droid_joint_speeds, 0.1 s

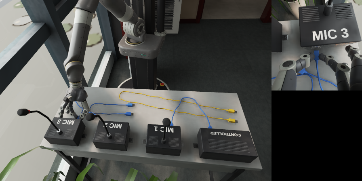R joints 21 32 7 107 16 18 49, 693 -128 52, 46 4 -89, 4 -100 -2, 10, tips 0 -18 175, 30 94 177, 0 16 177, -30 94 177. Torso joints 655. Base. Camera 1075 401 831, -61 -27 -74, -32 95 -8

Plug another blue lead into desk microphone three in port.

[-0.01, 0.01, -0.01, -0.01, 0.00, 0.00, 0.01, 1.00, 0.000, 0.041, -0.030, 0.000, 0.000, 0.000, 0.000, -0.051, -0.051, 0.000, 0.000, 0.000, 0.000, 0.000, 0.000, 0.00]
